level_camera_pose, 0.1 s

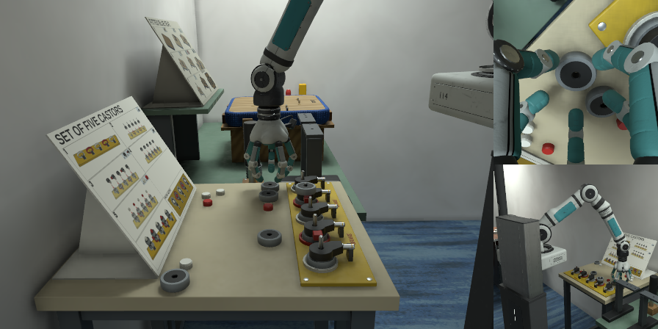R 50 351 997, 0 100 0, -15 0 -99, 61, tips 0 -39 146, 37 -12 147, 23 31 147, -22 31 147, -36 -11 146. Base. Camera 399, -1 31 95, 100 4 0
R513588499500600500485500401061t500500500i500500500m500500500r500500500l500500500 B500500500

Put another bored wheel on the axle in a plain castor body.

R513594499500600500485500401052t500504501i495502500m496495500r503495500l504501501
